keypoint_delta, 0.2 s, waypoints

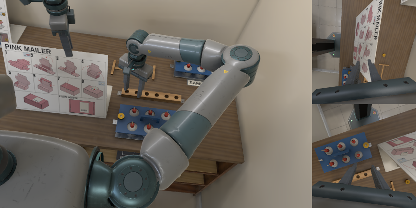R -7 801 578, -4 100 -7, -86 0 51, 56. L -251 628 621, 0 100 0, -20 0 98, 30. Base. Camera 950, 10 84 54, 99 -12 0

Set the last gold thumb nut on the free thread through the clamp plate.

R517500568476499478493499502 L500500500
